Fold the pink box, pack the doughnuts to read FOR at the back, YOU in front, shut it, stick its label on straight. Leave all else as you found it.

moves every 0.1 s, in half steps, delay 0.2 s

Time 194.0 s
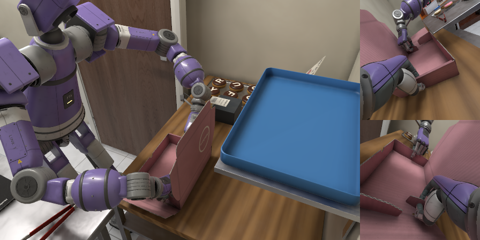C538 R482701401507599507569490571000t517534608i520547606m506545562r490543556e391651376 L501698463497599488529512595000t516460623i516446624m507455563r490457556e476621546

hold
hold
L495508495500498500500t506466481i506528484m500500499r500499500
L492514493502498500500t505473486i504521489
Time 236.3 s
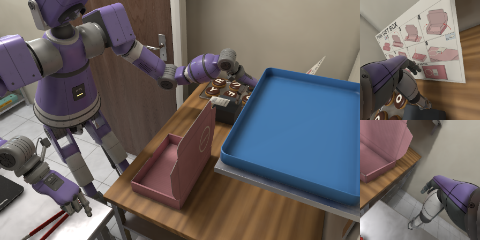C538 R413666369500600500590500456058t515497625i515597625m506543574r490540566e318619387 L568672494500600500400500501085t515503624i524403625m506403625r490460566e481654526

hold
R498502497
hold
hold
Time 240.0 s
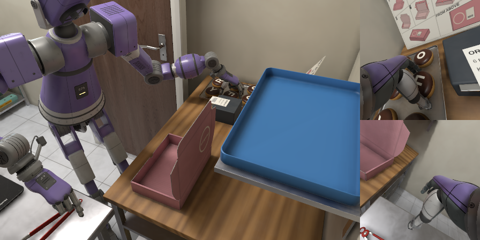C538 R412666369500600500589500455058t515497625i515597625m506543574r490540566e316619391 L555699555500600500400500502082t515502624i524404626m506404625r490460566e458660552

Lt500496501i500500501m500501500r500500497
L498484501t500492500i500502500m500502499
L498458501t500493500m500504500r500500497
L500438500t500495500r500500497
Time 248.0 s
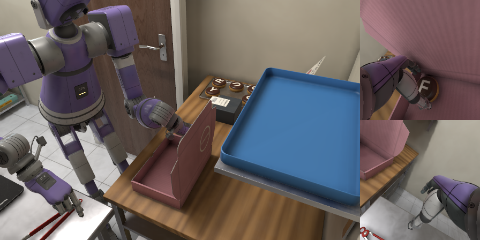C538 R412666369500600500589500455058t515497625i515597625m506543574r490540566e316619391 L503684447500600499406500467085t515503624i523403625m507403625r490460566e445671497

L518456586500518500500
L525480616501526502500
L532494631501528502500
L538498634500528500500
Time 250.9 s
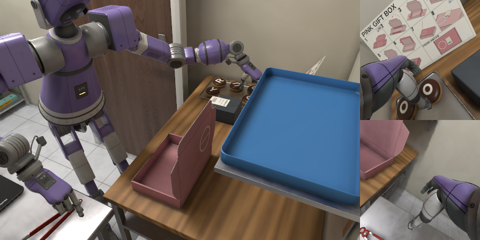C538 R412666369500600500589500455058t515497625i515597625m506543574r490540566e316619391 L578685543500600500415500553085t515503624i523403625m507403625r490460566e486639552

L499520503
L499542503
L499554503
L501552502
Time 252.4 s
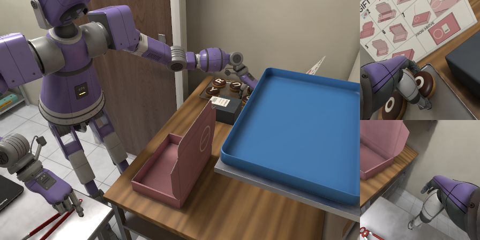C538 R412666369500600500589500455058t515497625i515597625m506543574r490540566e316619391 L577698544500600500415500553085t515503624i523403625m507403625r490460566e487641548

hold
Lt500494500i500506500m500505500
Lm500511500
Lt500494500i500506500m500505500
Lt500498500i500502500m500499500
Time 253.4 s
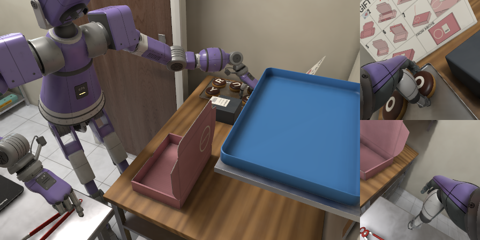C538 R412666369500600500589500455058t515497625i515597625m506543574r490540566e316619391 L577697544500600500415500553073t515497625i524409625m506408625r490460563e486641549

L499424498
L489428490500502500500
L475432478501506502500
L449444456501512502500
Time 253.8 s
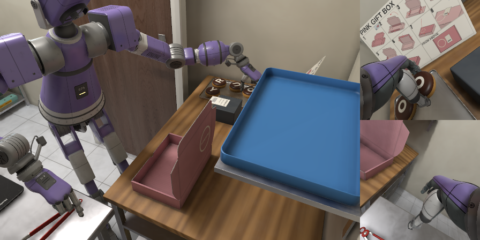C538 R412666369500600500589500455058t515497625i515597625m506543574r490540566e316619391 L577683543500600500416500553072t515497625i524410625m507409625r490459560e485640553

L423470432498520501500e451544509
L405490418498524501500
L398498410498526501500
L397500409498526501500
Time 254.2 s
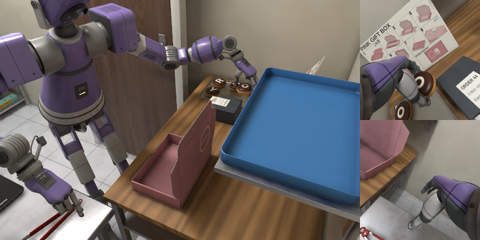C538 R412666369500600500589500455058t515497625i515597625m506543574r490540566e316619391 L560675529501600500424500565071t515496625i524410625m507410625r490459560e475647556

L397502409498526501500
L397502409499526503500
L398502410499524503500
L398502410499524503500e459528487
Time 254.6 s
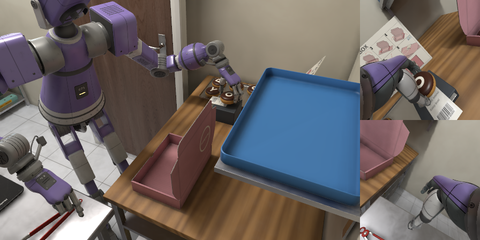C538 R412666369500600500589500455058t515497625i515597625m506543574r490540566e316619391 L538675510500600501437500578071t515496625i524410625m507410625r490459560e464655556

L399502409498526501500e466526483
L403500405498526501500e477522481
L410500396498526501500e490518476
L423500390498526501500e510516463
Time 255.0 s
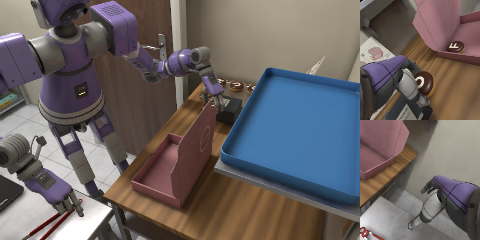C538 R412666369500600500589500455058t515497625i515597625m506543574r490540566e316619391 L520675494501600500450500586070t515495625i524410625m507410625r490459560e457660553

L435500380498526501500e524516448
L448500377499526503500e536514433
L457498374498524501500t501496500r500500499
L461500369498524501500
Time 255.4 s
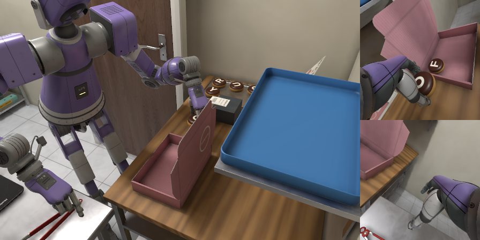C538 R412666369500600500589500455058t515497625i515597625m506543574r490540566e316619391 L505675467500600501468499595070t515495625i524410625m507410625r490459560e461663543

L463500368498526501500i499503500m500502500
L464504374498524501500e526504402
L467512386497522499500e511504408
L473524406497518499500
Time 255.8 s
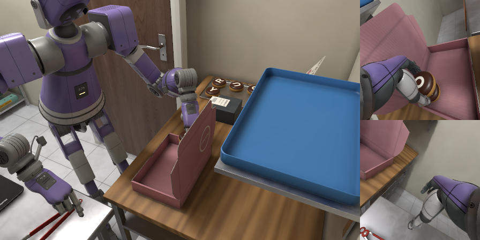C538 R412666369500600500589500455058t515497625i515597625m506543574r490540566e316619391 L498675443500600501483499599069t516495625i523411625m507410625r490459559e469664524

L482540433498512501500
L490538461500506500500
L495522484
hold
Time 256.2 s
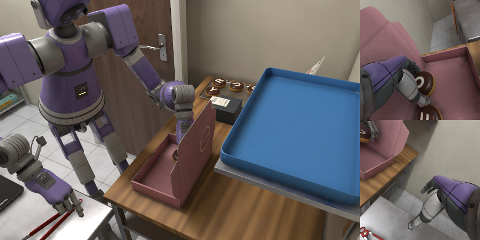C538 R412666369500600500589500455058t515497625i515597625m506543574r490540566e316619391 L494682428500600501493499600069t516495625i523411625m507411625r490459559e468665513

hold
Lt500496500i500503500m500502500
L503510501
L504530502
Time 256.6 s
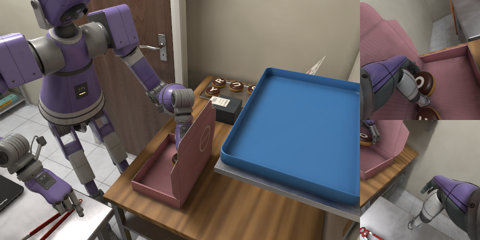C538 R412666369500600500589500455058t515497625i515597625m506543574r490540566e316619391 L493683428500600500493500600068t516494625i523411625m506411625r490459559e468665513

L505544504
L504546502
L503544501t499495500i500503500
L500542500
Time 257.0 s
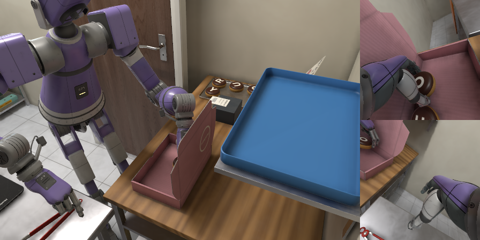C538 R412666369500600500589500455058t515497625i515597625m506543574r490540566e316619391 L494691428500600500493500600068t516494625i523411625m506411625r490459559e466666515

L500538500
L500532500
L500520500
L500508500
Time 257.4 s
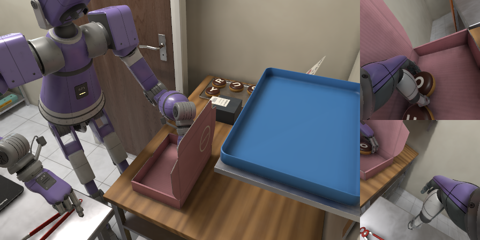C538 R412666369500600500589500455058t515497625i515597625m506543574r490540566e316619391 L494698428500600500493500600067t515494625i523412625m507411625r490459559e464667517

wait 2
Lt500498500i500501500m500501500
Lt500501500i500499500m500500501
Lm500499500
Lt500502500i500498500m500498500
Lt500502500i500498500m500497499
Lt500503500i500497500m500497500
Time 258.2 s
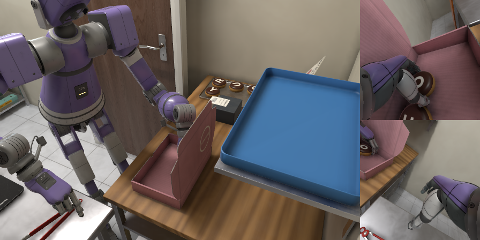C538 R412666369500600500589500455058t515497625i515597625m506543574r490540566e316619391 L494699428500600500493500600071t515495625i523410625m507410626r490459559e463667517

Lt500507500i500493500m500494500r500501503
Lr500501504
Li500497500r500501505
hold
Lt500501500r500500502
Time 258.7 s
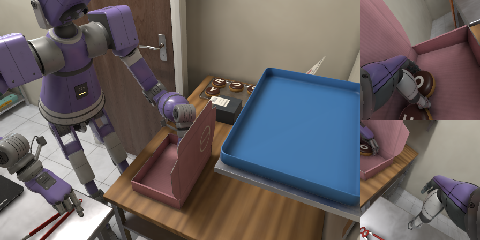C538 R412666369500600500589500455058t515497625i515597625m506543574r490540566e316619391 L494699428500600500493500600084t515502625i523403625m507404625r490460563e463667517

Lr500500501
L500484500r500500501
L500456500
L500434500
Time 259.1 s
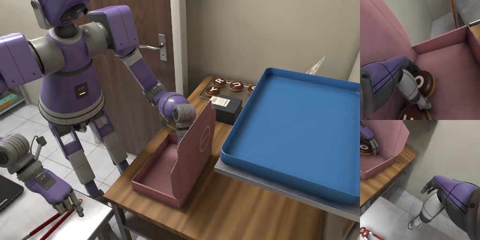C538 R412666369500600500589500455058t515497625i515597625m506543574r490540566e316619391 L494697428500600500493500600085t515503625i523403625m507403625r490460566e464667517

L501426502498502501500e518490487
L503428508498500501500
L505432520500496500500
L514446545500480500500
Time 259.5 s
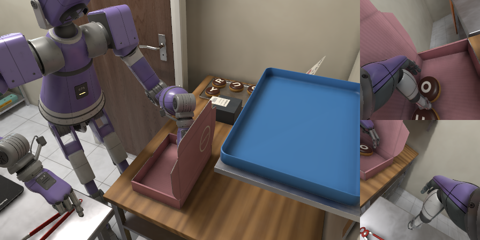C538 R412666369500600500589500455058t515497625i515597625m506543574r490540566e316619391 L495682429500600499492501600085t515503625i523403625m507403625r490460566e467665515

L526464576500458500500
L533482599501442502500
L537494613501436502500e456514570
L541500620500434500500e448514568
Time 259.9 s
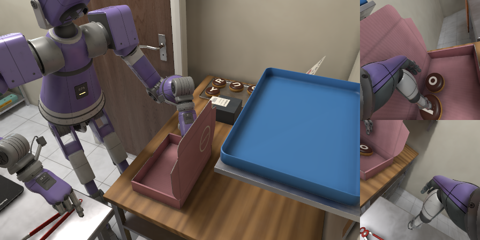C538 R412666369500600500589500455058t515497625i515597625m506543574r490540566e316619391 L500675446500600499462501593085t515503625i523403625m507403625r490460566e466666523

L542502622500434500500e446510561
L543502624503434501500
L544502621503436501500
L542504622503436501500
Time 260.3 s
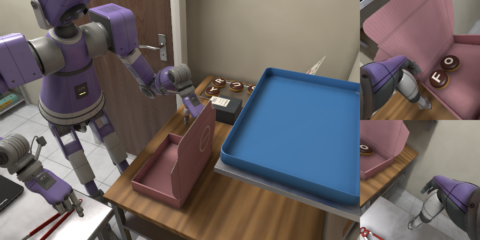C538 R412666369500600500589500455058t515497625i515597625m506543574r490540566e316619391 L508675468500600499428501570085t515503625i523403625m507403625r490460566e455668537

L541504623500434500500
L541504627500434500500
L539502624503436501500
L536502623503436501500
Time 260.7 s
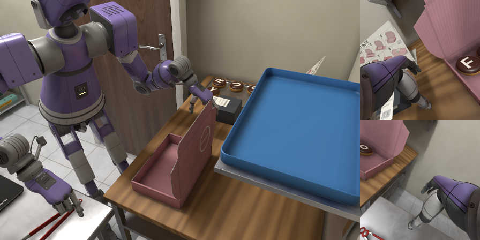C538 R412666369500600500589500455058t515497625i515597625m506543574r490540566e316619391 L518676497500600498403500525085t515503625i523403625m507403625r490460566e446668543

L535502624503434501500
L535504624503434501500
L535504624501434502500
L535504624501434502500
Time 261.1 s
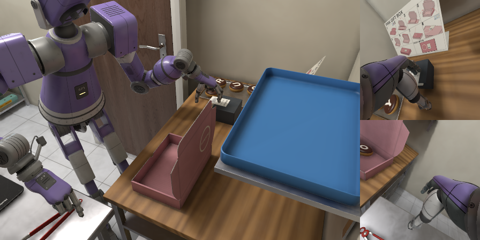C538 R412666369500600500589500455058t515497625i515597625m506543574r490540566e316619391 L524676519500600499401500484085t515503625i523403625m507403625r490460566e444668545

L534502623503436501500
L535502622503436501500
L536502623502434499500
L539504624502434499500
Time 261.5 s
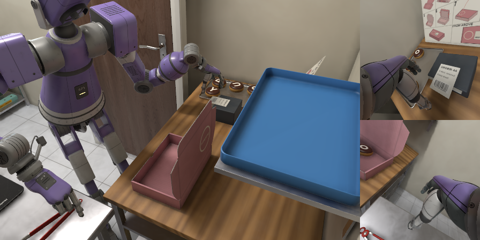C538 R412666369500600500589500455058t515497625i515597625m506543574r490540566e316619391 L531676544500600499419499442085t515503625i523403625m507403625r490460566e449667544

L538504622503436501500
L538506622501436502500
L537510616501436502500
L535524606503442501500e558464514
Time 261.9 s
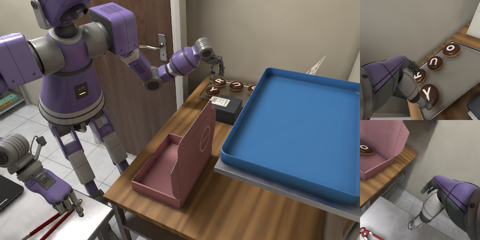C538 R412666369500600500589500455058t515497625i515597625m506543574r490540566e316619391 L538676570500600499454499411085t515503625i523403625m507403625r490460566e460663545

L527546582502456499500
L516550553502474499500
L508532524
hold
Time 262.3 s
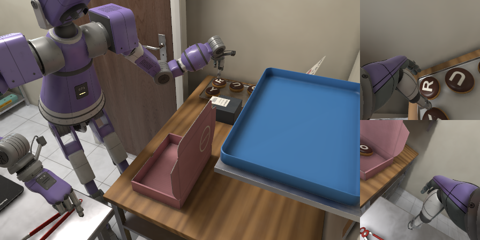C538 R412666369500600500589500455058t515497625i515597625m506543574r490540566e316619391 L544684588500600499485499401085t515503625i523403625m507403625r490460566e469657547

L499502498500500500500
hold
hold
L503522501
L503544501
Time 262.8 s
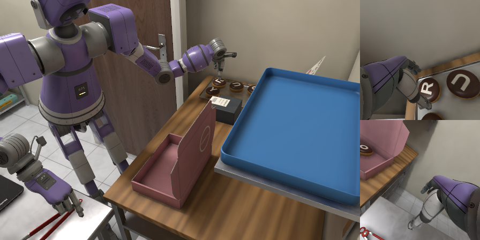C538 R412666369500600500589500455058t515497625i515597625m506543574r490540566e316619391 L544685588500600499486499401085t515503625i523403625m507403625r490460566e469657546

L501556502
L501550502
L498542501
L500532500
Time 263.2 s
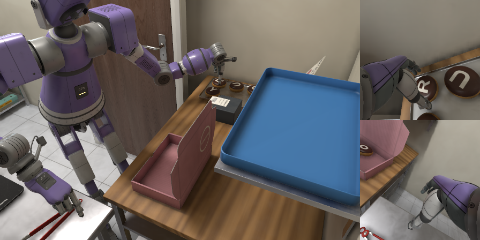C538 R412666369500600500589500455058t515497625i515597625m506543574r490540566e316619391 L544693588500600499485499401085t515503625i523403625m507403625r490460566e468659545

L500518500
L500506500
hold
hold
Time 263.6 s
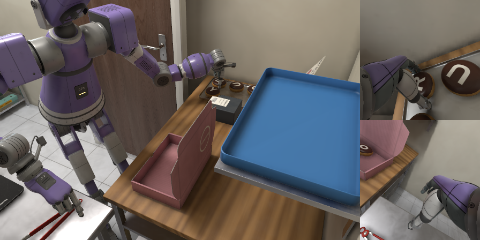C538 R412666369500600500589500455058t515497625i515597625m506543574r490540566e316619391 L544698588500600500485500401085t515503625i523403625m507403625r490460566e468659544

Lt500495500i501506501m500505500
Lt500490500m500510500
Lt500491500i500506500m500505500
Lt500502500m500499500
Li500506500
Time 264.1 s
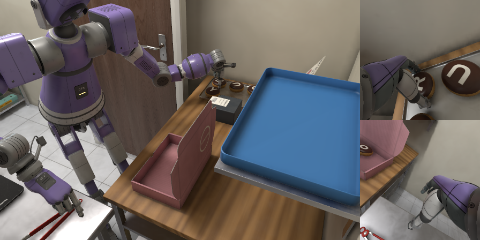C538 R412666369500600500589500455058t515497625i515597625m506543574r490540566e316619391 L544698588501600500486500401077t515498625i524404625m507408625r490460566e468659544

Lt500499500i500501500m500501500
Lt500493500i500502501m500503500r500500499
Lr500500497
L500484500i500504501
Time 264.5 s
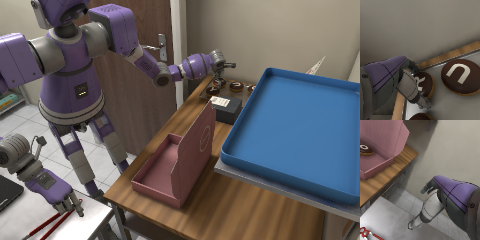C538 R412666369500600500589500455058t515497625i515597625m506543574r490540566e316619391 L544699588500600499485499401076t515500625i524409625m507407625r490460566e468659544

L500456500i500504500r500500497
L503432501502500499500r500499497
L502424499
L495428489501504502500
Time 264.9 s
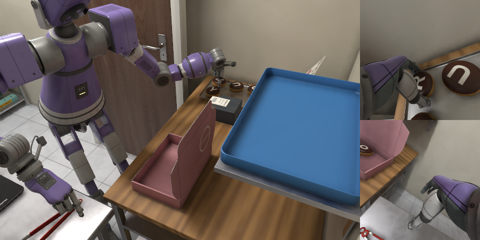C538 R412666369500600500589500455058t515497625i515597625m506543574r490540566e316619391 L544693588500600499485499401074t515498624i524410626m507408626r490460562e469658545

L489430471501510502500
L482446441501524502500t501495500m500503499r500499499e479512501
L470468406500542500500e454528493
L461488383498552501500e439538486
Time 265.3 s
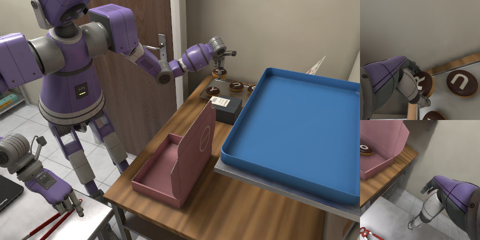C538 R412666369500600500589500455058t515497625i515597625m506543574r490540566e316619391 L543677582500600501477501403073t515497624i524410625m507409625r490459560e468658546

L460498374498556501500e437536482
L461502372499556503500
L462502370498556501500
L462502370498556501500t500494500i500504500m500503500
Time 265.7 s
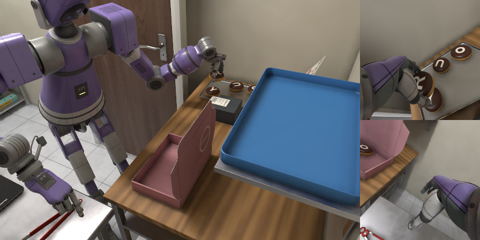C538 R412666369500600500589500455058t515497625i515597625m506543574r490540566e316619391 L535675557500600501443501418072t515497624i524410625m507409625r490458560e456666543

L462502370498556501500
L465502371498554501500
L467502370498554501500e480508491
L467502367498556501500
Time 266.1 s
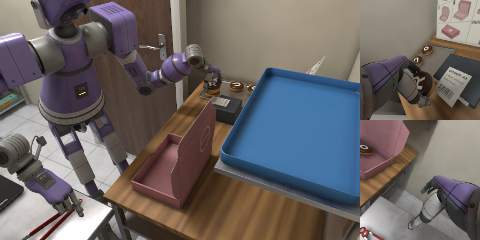C538 R412666369500600500589500455058t515497625i515597625m506543574r490540566e316619391 L528675534500600501418501442071t515496624i524411625m507410625r490458560e447669539

L467502367498556501500
L467502363498556501500
L465502367498554501500
L459502365498554501500
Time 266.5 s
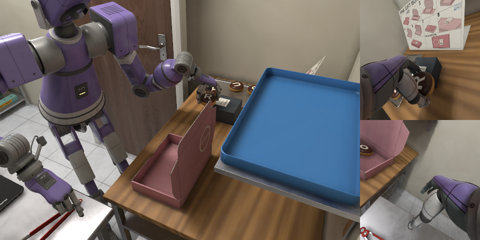C538 R412666369500600500589500455058t515497625i515597625m506543574r490540566e316619391 L520675503500600501401501483070t515495624i524411625m507410625r490458560e446670536

L454500364498556501500
L452500370498556501500
L452502372498554501500
L451502371498556501500t500494500i500505500m500504500
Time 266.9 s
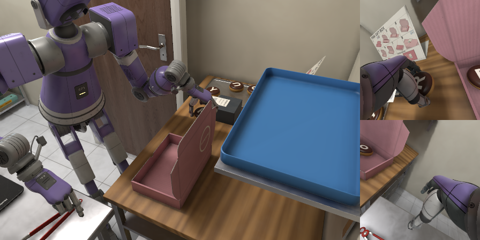C538 R412666369500600500589500455058t515497625i515597625m506543574r490540566e316619391 L511676476500600501402500522069t515495624i524412625m507410625r490458560e449671529

L451500375498554501500
L450500373498556501500
L449500376498554501500
L451502375498554501500
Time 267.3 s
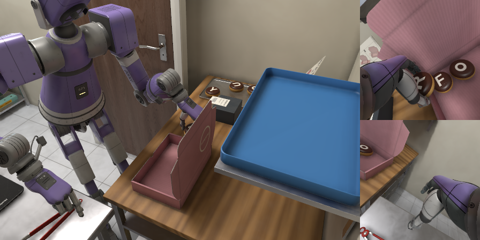C538 R412666369500600500589500455058t515497625i515597625m506543574r490540566e316619391 L501676453500600501416500554068t515495624i524413625m507411625r490458560e454671519

L451500375498554501500e541480441
L456504384498552501500e549474451
L460514390498550501500e539476450
L468528410498540501500e518484456
